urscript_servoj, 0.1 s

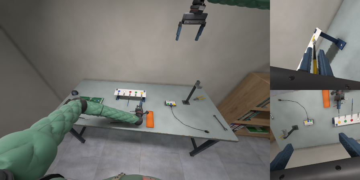R joints 125 47 -108 92 -67 97 -136, 801 -298 741, 0 0 -100, 0 100 0, 110. L joints 60 22 -113 92 -42 -80 -136, 785 -38 119, 99 -14 1, -2 -22 -98, 16. Torso joints 914. Camera 151 0 879, 74 3 -67, 4 -100 0
servoj([2.1743, 0.8127, -1.8778, 1.6131, -1.1668, 1.6940, -2.3783]) # right
rq_move(0) # right
servoj([1.0401, 0.3812, -1.9792, 1.6023, -0.7294, -1.3916, -2.3819]) # left
rq_move(218) # left
set_torso([0.914])

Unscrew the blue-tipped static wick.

servoj([2.1750, 0.8127, -1.8776, 1.6143, -1.1668, 1.6943, -2.3770]) # right
servoj([1.0391, 0.3986, -1.9901, 1.6298, -0.7416, -1.4099, -2.4005]) # left
rq_move(177) # left
